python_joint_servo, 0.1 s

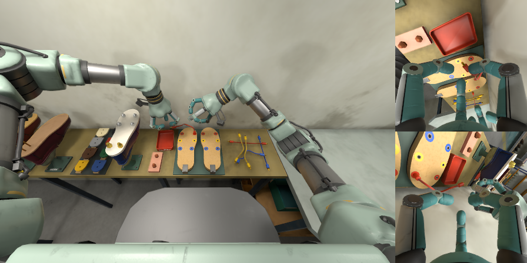R joints 60 21 -46 90 118 -93 -7, 536 29 180, -2 77 -64, 2 64 77, 30, tips 0 -23 133, 20 11 132, -20 11 132. L joints 108 32 -116 101 120 -76 -81, 529 140 146, 11 -10 -99, 97 23 8, 29, tips 0 23 132, 19 -11 132, -19 -11 132. Torso joints 369. Base. Head 0 49. Camera 105 0 580, 66 0 -75, 0 -100 0
right.servo_j([1.051, 0.370, -0.807, 1.567, 2.059, -1.630, -0.123])
right.gripper.move(0.030)
right.move_thumb(0.000, -0.023, 0.133)
right.move_index(0.020, 0.011, 0.132)
right.move_middle(-0.020, 0.011, 0.132)
left.servo_j([1.890, 0.557, -2.022, 1.760, 2.101, -1.321, -1.411])
left.gripper.move(0.029)
left.move_thumb(0.000, 0.023, 0.132)
left.move_index(0.019, -0.011, 0.132)
left.move_middle(-0.019, -0.011, 0.132)
torso.move(0.369)
base.move(0.000, 0.000, 0.000)
head.move(0.001, 0.849)

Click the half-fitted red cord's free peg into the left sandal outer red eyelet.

right.servo_j([1.059, 0.384, -0.800, 1.563, 2.085, -1.640, -0.134])
right.move_middle(-0.020, 0.012, 0.132)
left.servo_j([1.888, 0.437, -2.072, 1.716, 2.074, -1.331, -1.258])
left.gripper.move(0.030)
left.move_thumb(0.000, 0.023, 0.133)
left.move_index(0.020, -0.011, 0.133)
left.move_middle(-0.019, -0.011, 0.133)
